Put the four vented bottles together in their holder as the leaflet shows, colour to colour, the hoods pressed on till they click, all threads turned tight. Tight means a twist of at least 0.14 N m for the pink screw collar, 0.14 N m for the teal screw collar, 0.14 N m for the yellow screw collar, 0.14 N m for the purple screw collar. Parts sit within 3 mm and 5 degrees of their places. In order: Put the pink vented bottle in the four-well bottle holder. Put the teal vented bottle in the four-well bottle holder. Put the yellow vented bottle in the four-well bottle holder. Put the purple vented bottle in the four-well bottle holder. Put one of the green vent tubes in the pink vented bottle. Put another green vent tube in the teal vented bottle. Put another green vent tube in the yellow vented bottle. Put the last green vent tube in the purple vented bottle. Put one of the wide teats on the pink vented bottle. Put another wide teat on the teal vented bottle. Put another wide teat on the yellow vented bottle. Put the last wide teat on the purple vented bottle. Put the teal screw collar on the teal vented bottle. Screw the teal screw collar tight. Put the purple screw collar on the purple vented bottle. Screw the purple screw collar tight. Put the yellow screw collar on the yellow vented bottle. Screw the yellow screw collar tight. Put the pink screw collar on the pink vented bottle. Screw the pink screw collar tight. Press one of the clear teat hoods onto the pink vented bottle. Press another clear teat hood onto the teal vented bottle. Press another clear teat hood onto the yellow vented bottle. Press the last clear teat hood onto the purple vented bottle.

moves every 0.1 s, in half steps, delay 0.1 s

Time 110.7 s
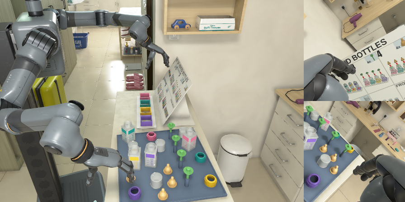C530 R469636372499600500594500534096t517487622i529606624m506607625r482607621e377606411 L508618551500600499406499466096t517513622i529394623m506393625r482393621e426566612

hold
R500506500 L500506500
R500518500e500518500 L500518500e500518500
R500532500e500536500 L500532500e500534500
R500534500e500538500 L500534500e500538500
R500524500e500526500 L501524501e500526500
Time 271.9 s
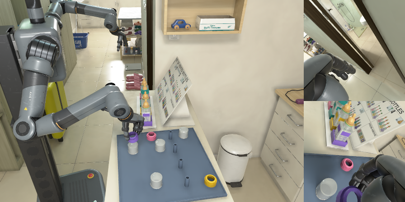C530 R480656452496600494552507585040t516518623i526574625m506575624r487542557e387632427 L447626659501600499466500406096t517513622i529394623m506393625r482393621e351554644

R509478605499446499500
R514478604499446499500
R516480604499448499500e597498517
R521478605497448500500e604496530
R525478607497446500500e614478526
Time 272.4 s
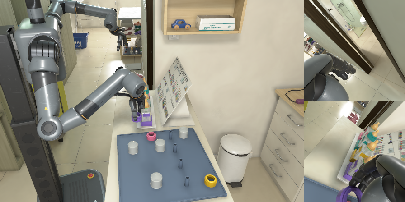C530 R483651481501600491503509600040t516518623i526574625m506575624r487542557e410631427 L447626659501600499466500406096t517513622i529394623m506393625r482393621e351554644

R526480605497446500500t503519496r500501499e618464525
R528482601497448500500e615456533
R528486592497454500500e604456544
R527492583497460500500e581466555
R520502561500468500500e559470544
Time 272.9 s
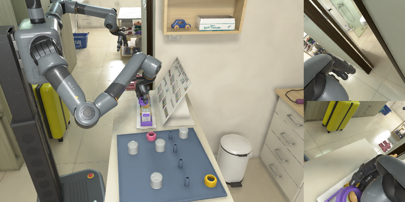C530 R490646509505599488455513588040t517518624i526574625m506575624r486543556e441622437 L447626659501600499466500406096t517513622i529394623m506393625r482393621e351554644

R512508538500478500500e538474522
R505506517e518484507
hold
hold
hold
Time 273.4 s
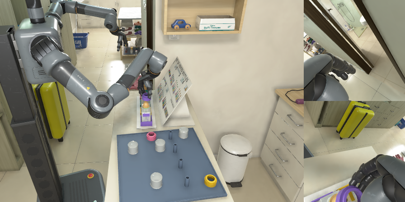C530 R493646519507599488440514579040t517518624i526574625m506575624r486543556e451616444 L447626659501600499466500406096t517513622i529394623m506393625r482393621e351554644

R496508501496500496500
R490518504492500491500
R491528503
R497532500
R500534500
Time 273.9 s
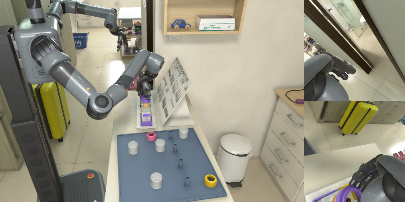C530 R492650519511598485441519578040t517518624i526574625m506575624r486543556e450617443 L447626659501600499466499406096t517513622i529394623m506393625r482393621e351554644

R500530500
R500524500
R500518500
R499514501
R499512501
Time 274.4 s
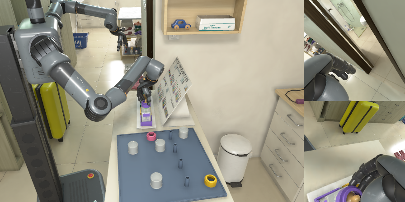C530 R492658519511598485441519578040t517518624i526574625m506575624r486543556e448619443 L447626659501600499466500406096t517513622i529394623m506393625r482393621e351554644

R500512500
R501512499
R499510499
R499510499
R500510500
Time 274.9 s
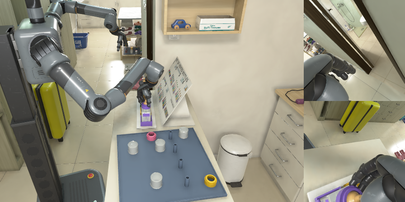C530 R492660519511598485441519578040t517518623i526574625m506575624r486543556e448619444 L447625659501600499466500406096t517513622i529394623m506393625r482393621e351554644

R501510499
Rt501519497m500491498
R501510499500500503500t500514498i500493499m500493499r500500501
Rt500512498i500494499m500494499
R501510499501504501500t500511499i500495499m500495499r500499502
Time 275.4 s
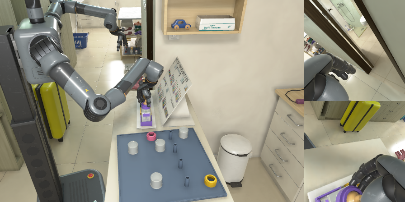C530 R492660519512598484441520578040t517518623i526574625m506575625r486543556e448619444 L447626659501600499466500406096t517513622i529394623m506393625r482393621e351554644

R501510499501522501500t500507499i500496499m500496499r500499503
R500510500500546503500
R503510500501570501500i500497500r500499503
R504510501501588501500
R506510500501594501500
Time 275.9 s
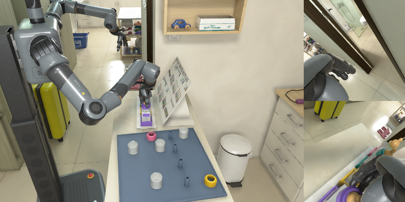C530 R492660520505598480477520595041t516517623i526574625m506575624r487541560e443622441 L447626659501600499466500406096t517513622i529394623m506393625r482393621e351554644

R506510500501596501500r500500501e449536496
R504510499501596501500e449540508
R506510497500596500500
R506510497500596500500
R504510496501596499500
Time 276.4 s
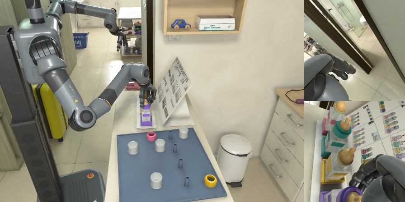C530 R493661520487598483561521577041t516517623i526574625m506575624r487541562e432631442 L447626659501600499466500406096t517513622i529394623m506393625r482393621e351554644

R504510496501596499500
R503510494500596500500
R501510496500596500500
R501510496499596499500
R500510494497596500500
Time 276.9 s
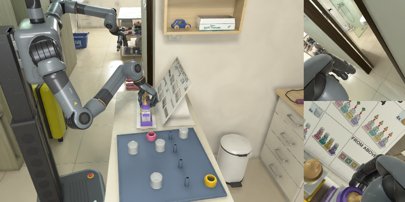C530 R493661520480598500598520500041t516517623i526574625m506575624r487541562e424639454 L447626659501600499466500406096t517513622i529394623m506393625r482393621e351554644

R500510494497594500500
R499510496497576500500
R499510499499556499500t502509500
R499510499499530499500
hold
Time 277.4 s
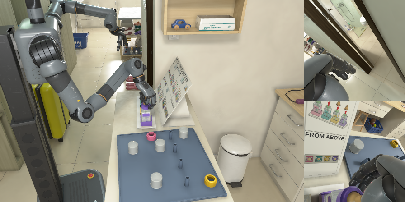C530 R494661520485598512576519437041t516517623i526574625m506575624r487541562e422642471 L447626659501600499466500406096t517513622i529394623m506393625r482393621e351554644

R500510500499502501500
R500510500
Rt502506500i500497500m500497500
R500506500t501502500i500499500m500499500
R500502500t500499500i500501500m500501500e503500492
R500502500t500499500i500501500m500501500
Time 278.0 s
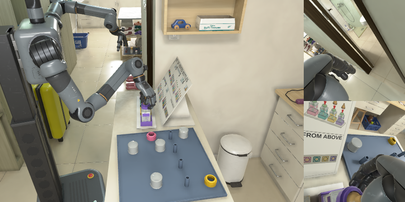C530 R494661519484598512574520436042t516517624i526575625m506576625r487541562e422642472 L447626659501600499466500406096t517513622i529394623m506393625r482393621e351554644

Rt500498500i500502500m500502500
Rt500497500i500503500m500503500
R500502500501500499500t500494500i501507500m500506500r500500501
Rt500493500r500499503
R499500499500496500500t500497500r500499504
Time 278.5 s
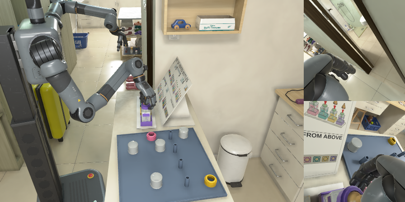C530 R494661520484598512574519436050t516513624i526579625m506580625r487541562e422642471 L447626659501600499466500406096t517513622i529394623m506393625r482393621e351554644

R496500501497476497500
R493500504494452491500t501501500r500500502
R493500501493428487500
R493500501496410484500e493488404
R494500500499402482500
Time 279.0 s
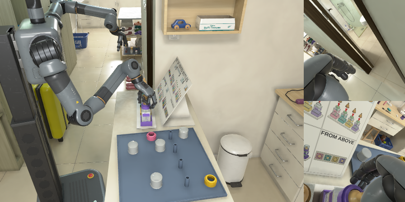C530 R493661520487599503593513465056t517510624i527583625m506583625r487540566e421641462 L447626659501600499466499406096t517513622i529394623m506393625r482393621e351554644

R496500499500400483500
R497500497503398489500
R497500497504400496500
R500498497504400499500
R503498497503400500500
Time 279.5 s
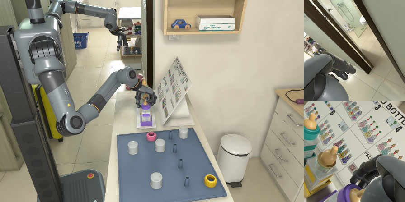C530 R492662519499600497583503556056t517510624i527583625m506583625r487540566e422632435 L447626659501600499466500406096t517513622i529394623m506393625r482393621e351554644

R503498497501400501500
R503498497501402501500
R506496497503402503500e566454508
R504496499503402503500
R503496500503398503500
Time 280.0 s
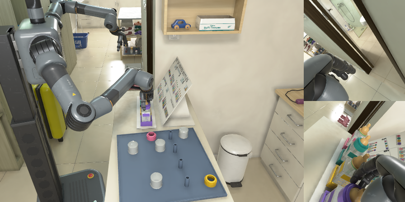C530 R492661518500600498504502600056t517510624i527583625m506583625r487540566e438616427 L447625659501600499466500406096t517513622i529394623m506393625r482393621e351554644

R504498501501400501500
R504496501501402501500
R503496503500400503500
R503498503499398501500
R501498504500402500500e551464570
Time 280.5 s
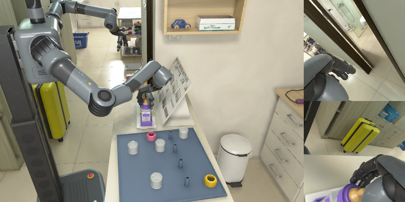C530 R493661518499600500420500561056t517510624i527583625m506583625r487540566e455610443 L447626659501600499466500406096t517513622i529394623m506393625r482393621e351554644

R500496503499420501500e546450550
R501496499497444500500e535452533
R501498499500470500500
hold
hold
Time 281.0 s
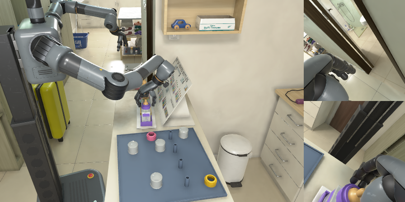C530 R494660519499600500400499501056t517510624i527583625m506583625r487540566e465600455 L447626659501600499466500406096t517513622i529394623m506393625r482393621e351554644

hold
R499502501t500503500i500498500m500497500e504492499
R496504501t500505500i500496500m500495500e507488499
Rt500505500i500495500m500495500e506486497
R499502499499500499500t500505500i500495500m500495500
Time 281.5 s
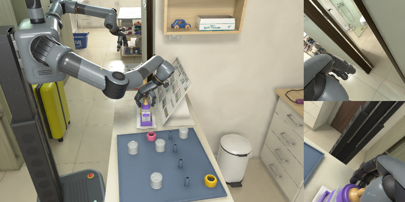C530 R493661519499600500400499501051t517512624i527581625m506580625r487540566e466599455 L447626659501600499466500406096t517513622i529394623m506393625r482393621e351554644

Rt500504500i499494500m500495500
R497500500t500499500i499494500m500499500
Rt500504499i500498499m500498499
R500500500500504500500t501514498i500495499m500495498r500500498
R500500500500524500500t501523496i499492498m500491497r500500497
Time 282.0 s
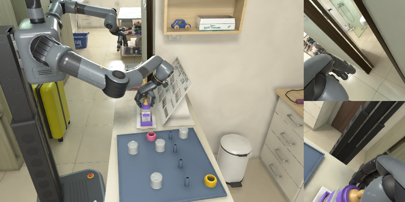C530 R493661519500600499400500500045t517514624i526575625m506576625r487540566e466598455 L447626659501600499466500406096t517513622i529394623m506393625r482393621e351554644

R500500500500546500500t502523496i499490498m500490497r500500497
R499500499500570500500t502523496i499488498m500488497r500500497
R497500500500588500500r500500497
R497500500501596501500r500500497
R499500499503596500500t503523495r500500497
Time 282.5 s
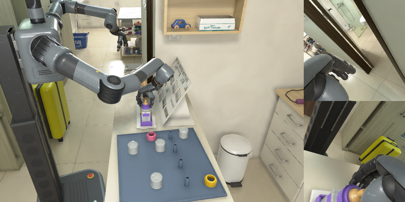C530 R493661519500600498413501549042t516517623i526575625m506575624r487540562e461600444 L447626659501600499466499406096t517513622i529394623m506393625r482393621e351554644

R500502500501596499500
R499502501501596499500r500501498
R499502501500594500500
R499502501500590500500
R499502501501584499500r500501499
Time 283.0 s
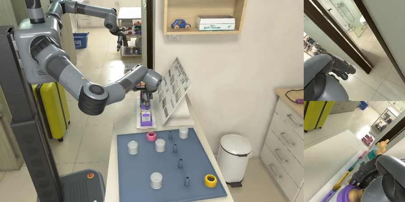C530 R493662519499600498486502599041t516517623i526575625m506575624r487541558e449599425 L447626659501600499466500406096t517513622i529394623m506393625r482393621e351554644

R497502503501580499500
R497502503501584499500
R500502503500588497500
R500502503499592499500
R500502503499592499500
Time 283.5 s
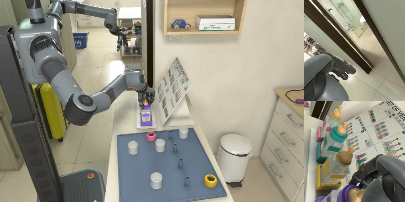C530 R493662519499600499562502578041t516517623i526575625m506575624r487542557e439607420 L447626659501600499466500406096t517513622i529394623m506393625r482393621e351554644

R501502501500570497500
R500502500499546499500
R500502500499536499500
R500502500499532499500
R500502500497532500500t504523495r500501499
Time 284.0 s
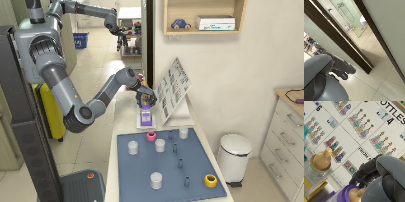C530 R493662520499600499595501530041t516517623i526575625m506575624r487542557e433622429 L447626659501600499466500406096t517513622i529394623m506393625r482393621e351554644

R500502500497536500500
R501502501500558500500
R501502501500580500500e504542579
R501502501497574500500
R499502501497554500500
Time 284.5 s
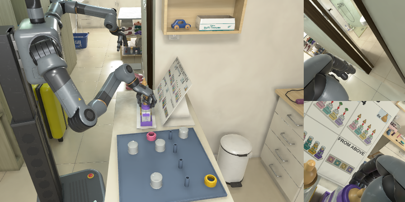C530 R493662519499600500598501481041t517517623i526575625m506575624r486543556e433631443 L447626659501600499466500406096t517513622i529394623m506393625r482393621e351554644

R499502501500530500500
hold
hold
hold
R500502500499500501500
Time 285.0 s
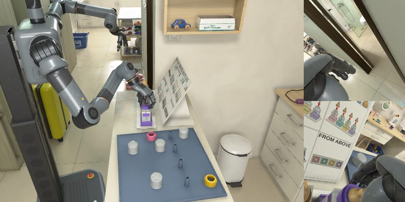C530 R493662519499600499590500456041t517517623i526575625m506575624r486543556e433634451 L447625659501600499466500406096t517513622i529394623m506393625r482393621e351554644

Rt502517497i499491498m500492498
R500500500500500500500t501506500i500497500m500497500
Rt500499500i500501500m500501500
R500500500t500499500i500501500m500501500
Rt500499500i500502500m500502500
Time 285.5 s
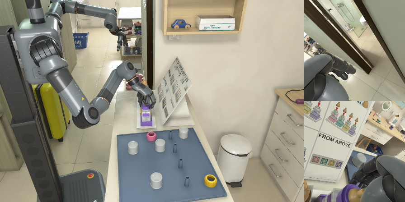C530 R493662519499600499590500456045t517515624i526577625m506577625r486543556e433634451 L447626659501600499466500406096t517513622i529394623m506393625r482393621e351554644

Rt500498500i500502500m500502500
Rt500495500i501506500m500505500r500499502
Rm500506500r500499505
R500498500500496500500t500497500m500504500r500499505
R497496500500476500500i500501500m500501500r500499505
R494496500500452500500r500499505
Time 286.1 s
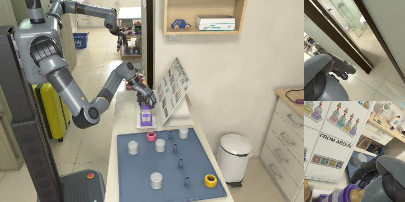C530 R493662520499600499592500460056t517510624i527583625m506583625r487542561e433634451 L447626659501600499466500406096t517513622i529394623m506393625r482393621e351554644

R496496499500428500500r500499504e500462419
R497498497500408500500r500499503
R499500496501400501500
R499500496501398501500r500500501
R499498499503398500500e520414428
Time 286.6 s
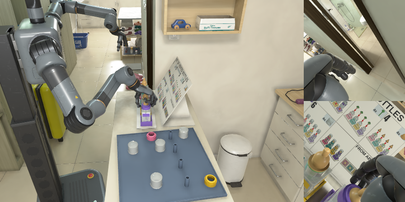C530 R492662519499600498593502536056t517510624i527583625m506583625r487540566e433623431 L447626659501600499466500406096t517513622i529394623m506393625r482393621e351554644

R500498500501400501500
R501496499501404501500
R503498497504412501500
R504498496503418500500
R504498496501420501500e539470521
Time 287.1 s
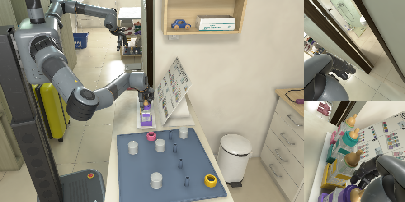C530 R492662518500600498529502596056t517510624i527583625m506583625r487540567e443600419 L447626659501600499466500406096t517513622i529394623m506393625r482393621e351554644

R504498499500418503500
R501498501500412503500
R503496503501404501500
R503496503501400501500
R503498503500396503500
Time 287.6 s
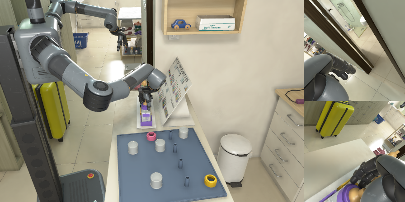C530 R493661518500600499449501586056t517510624i527583625m506583625r487540567e454597429 L447626659501600499466500406096t517513622i529394623m506393625r482393621e351554644

R501500501499396501500
R500498503499398501500
R500498503499400501500
R500498503499418501500
R501498501497444500500e519482543
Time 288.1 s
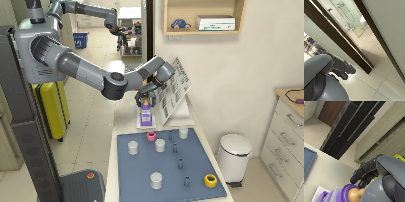C530 R493661519499600500400499508056t517510624i527583625m506583625r487540567e465599452 L447626659501600499466500406096t517513622i529394623m506393625r482393621e351554644

R500498500497470500500
hold
R500500500500498500500
hold
R500500500
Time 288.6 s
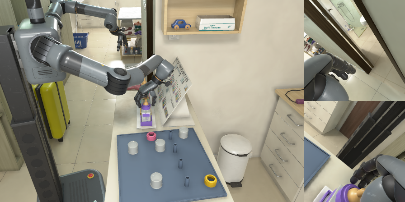C530 R494661519499600499401499488056t517510624i527583625m506583625r487540567e467596458 L447626659501600499466500406096t517513622i529394623m506393625r482393621e351554644

Rt500503500i500497500m500497500
R499502499t500505500i500495500m500495500
R497504500t500505500m500495500
R497504500t500504500i500495500m500495500
R497502500t500504500i500495500m500495500
Rt500499500i500498500m500495500
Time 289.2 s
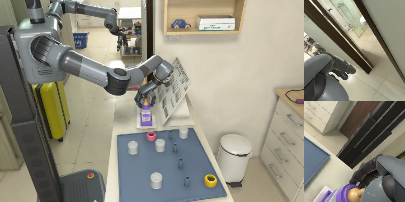C530 R493662519499600499401499488046t517515624i526577625m506577625r487540567e467597458 L447626659501600499466500406096t517513622i529394623m506393625r482393621e351554644

R499500499t500507499i500497499m500497499r500500499
Rt501517497i500494499m500495498r500500497
R500500500500504500500t502524495i499490498m500492497
R500500500500524500500t502522496r500500497
R499500499500546500500t502523496i499488498m500489497r500500497
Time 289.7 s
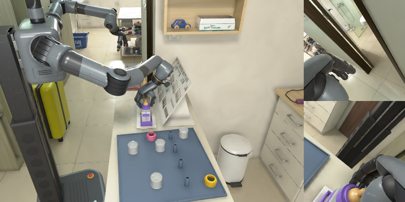C530 R493662519499600499400499492042t516517623i526576624m506576624r487540564e467597457 L447626659501600499466500406096t517513622i529394623m506393625r482393621e351554644

R499500499501568499500r500500497e485502450
R497500500501586499500r500500497
R497502500500594500500
R497502500500594500500t503523495r500501497e465494423
R497502500500596500500
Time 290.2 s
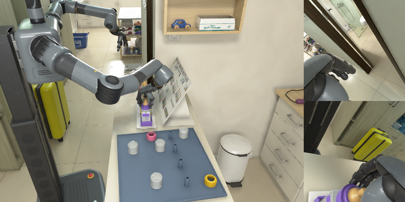C530 R493662519500600498421501561042t516517623i526576624m506575624r487540560e462598443 L447626659501600499466500406096t517513622i529394623m506393625r482393621e351554644

R499502501503596500500
R500502500501592499500r500501499
R499502499501584499500
R499502501501560499500
R497502503501538499500
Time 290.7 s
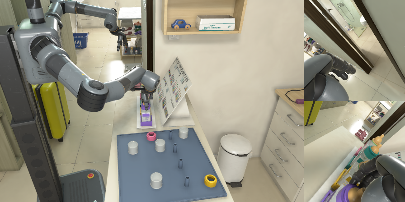C530 R493662519499600498493501600042t516517623i526576624m506575624r487542557e451594424 L447626659501600499466500406096t517513622i529394623m506393625r482393621e351554644

R499502501500526500500
R499502501500522500500
R499502501500522500500
R497502500500526500500t504523495r500501499
R500504500500544500500
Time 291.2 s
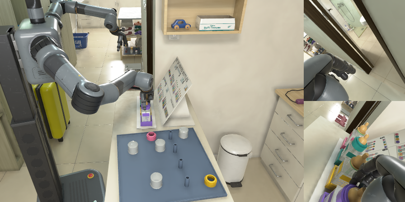C530 R493662519499600499519501598042t516517623i526576624m506575624r487542557e447594421 L447626659501600499466500406096t517513622i529394623m506393625r482393621e351554644

R499504501500564500500
R497504503499578499500
R499504501500582497500
R500502500501560499500
R501502501500532500500
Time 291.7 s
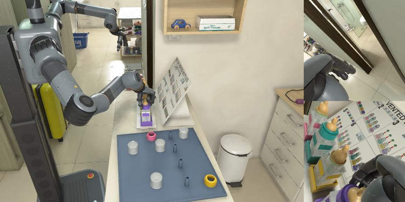C530 R493663519500600499573501568042t517517623i526576624m506575624r486543556e440606420 L447626659501600499466500406096t517513622i529394623m506393625r482393621e351554644

R501502501499518499500
R500502500499516499500
R500502500499516501500
R499502501499516501500
R500502500500522500500
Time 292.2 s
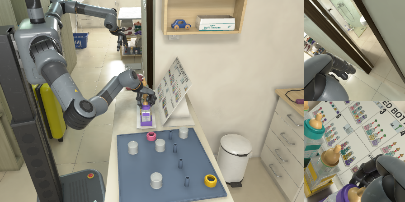C530 R493663519499600499584501554042t517517623i526576624m506575624r486543556e437612423 L447626659501600499466500406096t517513622i529394623m506393625r482393621e351554644

R500502500500530500500e498520516
R500502500500532500500
R499502501499532499500
R499502501499532499500
R500502500500534500500
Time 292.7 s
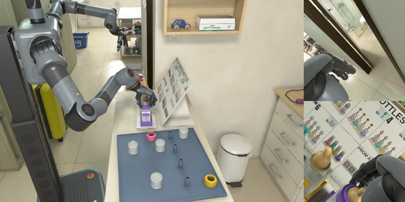C530 R493663519500600499596500528042t517517623i526576624m506575624r486543556e437618427 L447626659501600499466500406096t517513622i529394623m506393625r482393621e351554644

R501502501499532501500
R501502501499532501500
R500502500500532500500
R500502500500534500500
R500502500499534501500t508523495m500488497
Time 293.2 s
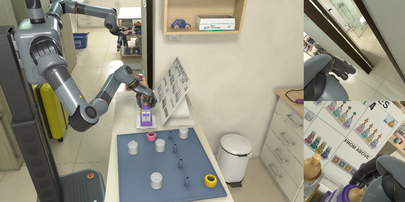C530 R493663519500600499600500498042t514517623i526575624m506576624r486543556e436624435 L447626659501600499466500406096t517513622i529394623m506393625r482393621e351554644

R500502500499534501500e505514534
R500502500500534500500
R500502497500532500500t511522496m500486497
R499502496499522501500
hold
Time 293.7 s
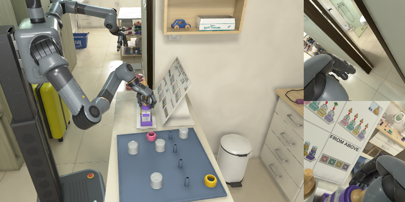C530 R493663520500600499596500471041t514518623i526573624m506577625r486543556e436629443 L447626659501600499466499406096t517513622i529394623m506393625r482393621e351554644

hold
R499502499500502500500t505516497i499494499m500489497
R500500500500500500500t502506500i500498500m500496500
R500500500t500499500i500501500m500501500
Rt500499500i500502500m500501500
Rt500499500i500502500m500502500
R500498500t500498500i500502500m500502500
